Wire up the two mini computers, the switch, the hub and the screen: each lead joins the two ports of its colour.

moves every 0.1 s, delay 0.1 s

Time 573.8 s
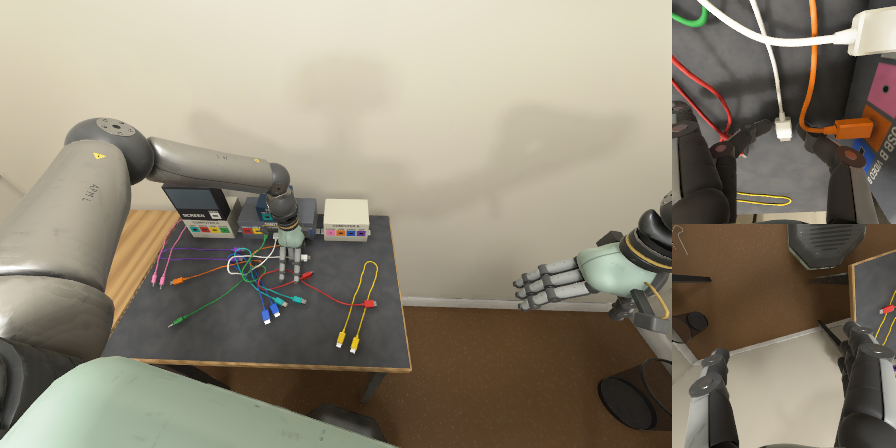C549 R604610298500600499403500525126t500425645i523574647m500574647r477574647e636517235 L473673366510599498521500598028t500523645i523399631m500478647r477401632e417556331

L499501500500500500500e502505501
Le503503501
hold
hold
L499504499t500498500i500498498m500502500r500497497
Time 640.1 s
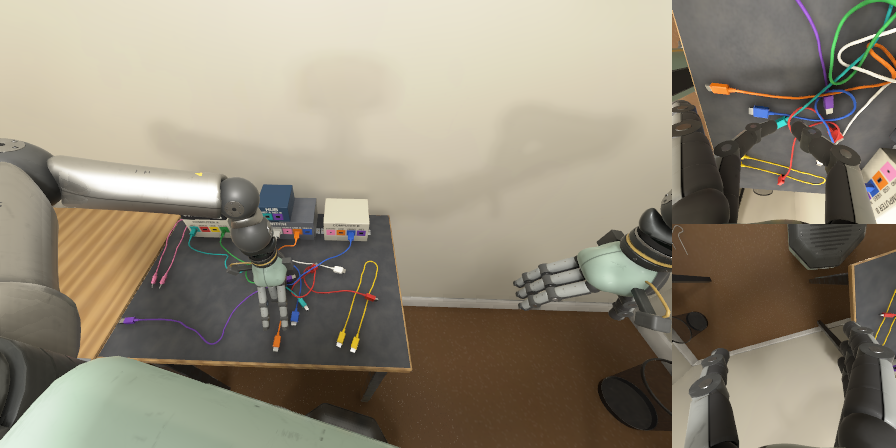C549 R604609298500600499403500525126t500425645i523574647m500574647r477574647e636517235 L466655329509600499507501600015t500517645i523401632m500484646r477399630e393556318

L501519519501539502500
L500526514501527501500
L500525508501514500500
L499515503501506500500i500496496
hold
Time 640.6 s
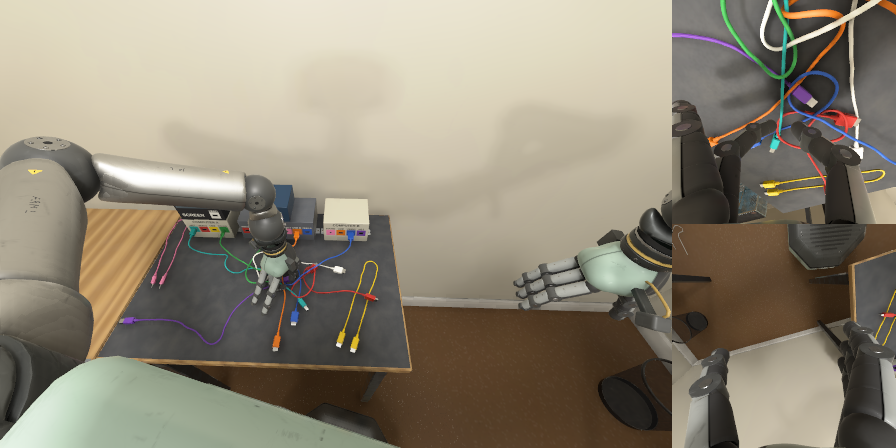C549 R604609298500600499403500525126t500425645i523574647m500574647r477574647e636517234 L467665338505600495561501579016t500517645i523401632m500484647r477397629e400559323

hold
Li500496496
L500499499
hold
L500499499i500496496
hold
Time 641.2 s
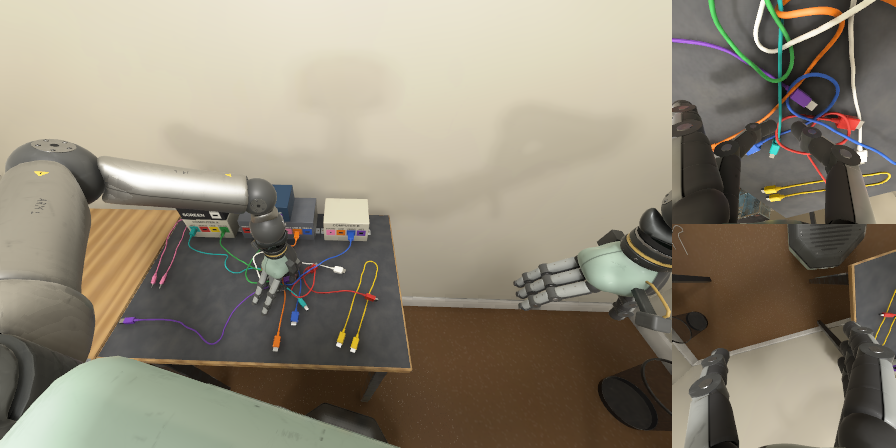C549 R604609298500600499403500525126t500425645i523574647m500574647r477574647e636517235 L467666339505600496562500578016t500517645i523402633m500484647r477398629e401559323

hold
L497504498t500499500m500502500
L494509497t500497499i500496497m500506498r500501501
L495511497t500499500i500496496m500501500r500500499
L498510499t500497499m500505498r500501500
L500509499t500500501m500498501r500499499
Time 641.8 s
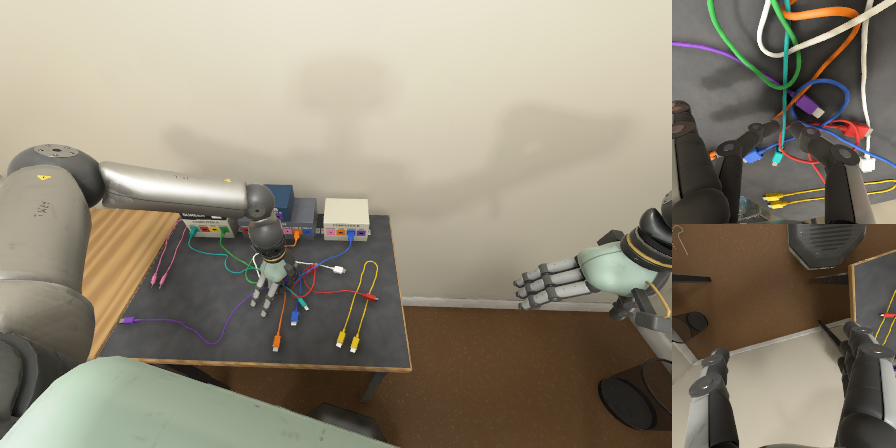C549 R604609298500600499403500525126t500425645i523574647m500574647r477574647e636517235 L466670338505600496562500578011t500516644i523400631m500487646r477399630e400561322

L500508499
L499505499i500499499
L499503499
L499503499
L499503499m500498501
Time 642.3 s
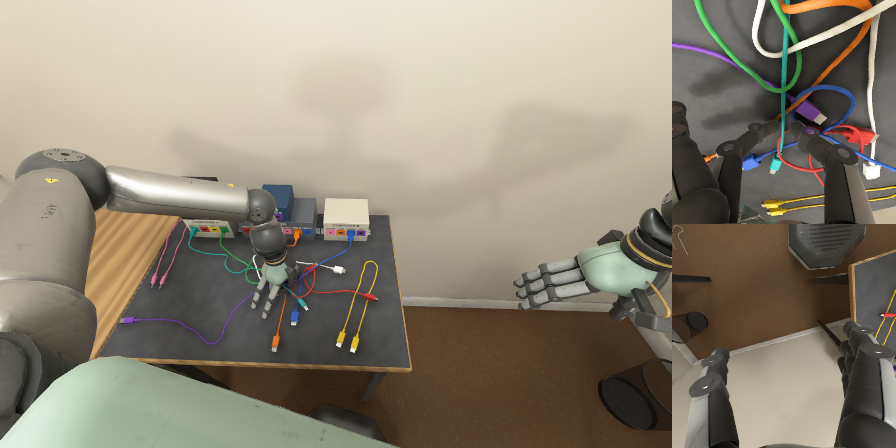C549 R604609298500600499403500525126t500425645i523574647m500574647r477574647e636517235 L466673338505600496562500578011t500515645i523398629m500487646r477397629e400563323

hold
Lt500502501m500498501
Lt500500501m500500501
Lt500496500m500504500
hold
Lt500495500m500505500
Lt500499500m500502500
Lt500495498i500501502m500507497r500503502
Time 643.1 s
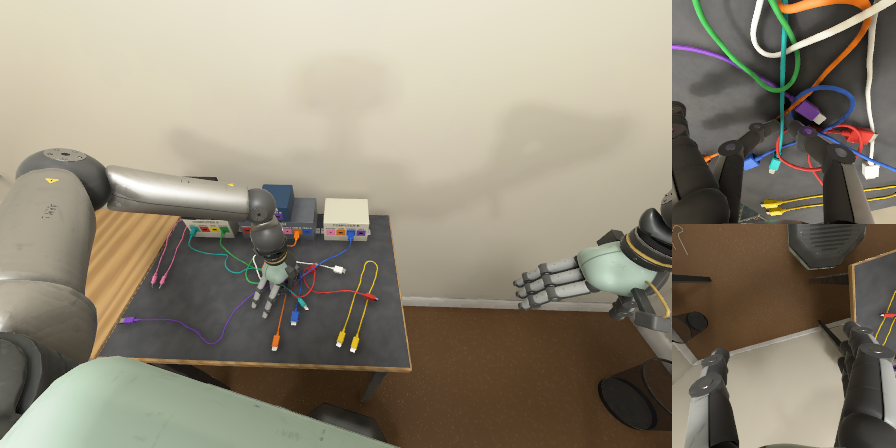C549 R604609298500600499403500525126t500425645i523574647m500574647r477574647e636517235 L466672339505600496562500578008t500513645i523398629m500488647r477397629e401563323

Lt500498499i500500501m500502499r500500501
Lt500495498i500502502m500506498r500501501
Lt500493497i500505505m500509496r500504503
Lt500491497i500507506m500511496r500506505
Lt500492497i500507506r500506505
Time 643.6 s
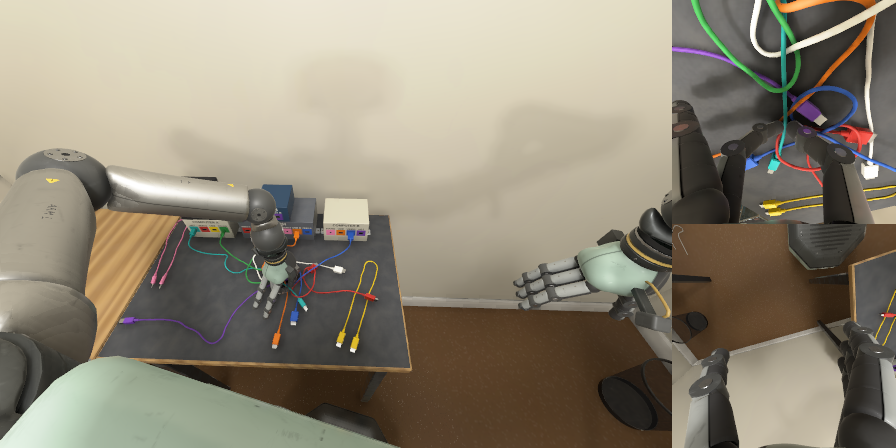C549 R604609298500600499403500525126t500425645i523574647m500574647r477574647e636517235 L466673339506600496562499578001t500511644i523401633m500493645r477401631e401563323

Li500507505r500506505
Li500506504m500509496r500507505
Li500505503r500507504
Li500506504r500507504
Li500506504r500507504
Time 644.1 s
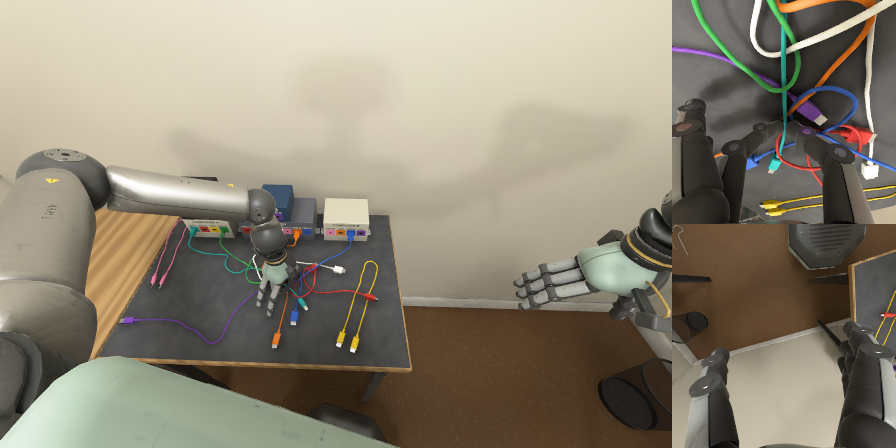C549 R604609298500600499403500525126t500425645i523574647m500574647r477574647e636517235 L466673339506600496562499578001t500511644i523411639m500493645r477411639e400563323

Li500505503r500507504
Li500502501r500507504
Lr500506503
L497501497i500501500r500505502
L495494498
